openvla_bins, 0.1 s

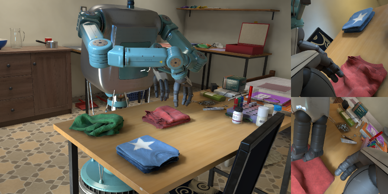R 150 26 1170, -10 97 23, 68 -10 73, 45, tips 15 17 124, 21 76 126, 4 77 125. L 66 -3 1253, -2 98 20, -37 -20 91, 51, tips 15 -14 124, 22 -80 125, 4 -80 125. Base. Camera 440, 4 -96 -28

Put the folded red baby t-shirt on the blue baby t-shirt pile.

131 129 131 127 126 128 118 128 128 128 128 128 128 128 128 128 130 129 130 128 116 125 136 128 128 128 128 128 128 128 128 128 128 128 128
